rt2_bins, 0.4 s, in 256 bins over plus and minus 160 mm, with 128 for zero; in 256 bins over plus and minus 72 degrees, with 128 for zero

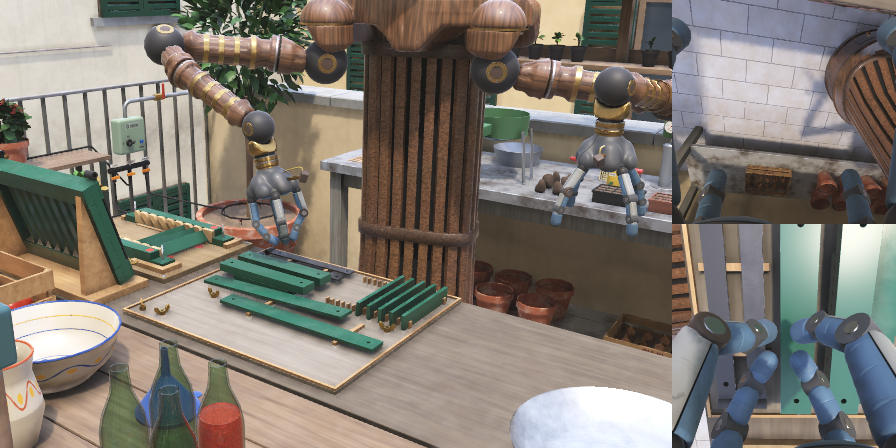R 469 -195 114, 6 26 -96, 52 -83 -19, 25, tips 0 -22 179, 22 0 179, 0 22 179, -23 0 178. L 395 549 244, 0 0 -100, 63 -77 -1, 195, tips 0 110 179, 110 0 179, 0 -110 179, -110 0 179. Base. Camera 2086 582 728, -89 -35 -31, -37 93 1

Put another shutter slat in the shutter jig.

0 143 212 125 118 130 128 223 128 128 128 128 128 128 128 128 128 128 128 128 128 129 127 128 128 128 0 128 128 128 128 128 128 128 128 128 128 128 128 128 128 128
